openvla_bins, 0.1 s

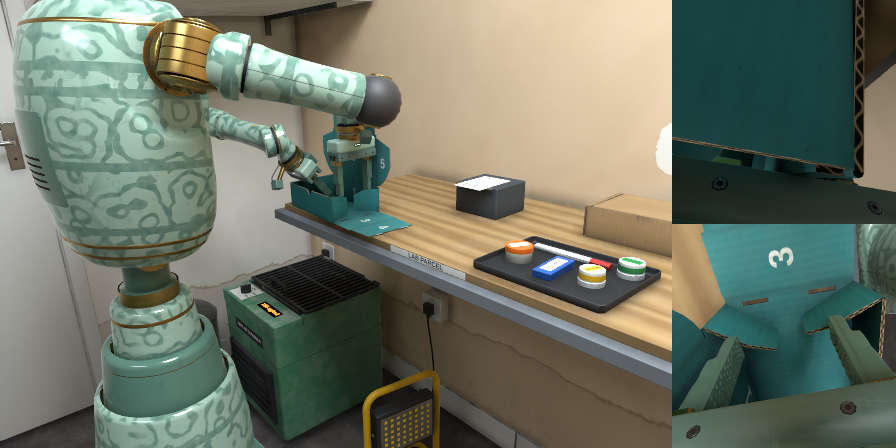R 43 -89 1235, 6 95 30, -82 22 -53, 72. L -38 -93 1415, 58 57 57, -55 -24 80, 34. Base. Camera 396, -5 -95 -31

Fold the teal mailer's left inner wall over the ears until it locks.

128 128 128 128 128 128 168 128 128 128 130 128 128 79 128 128 128
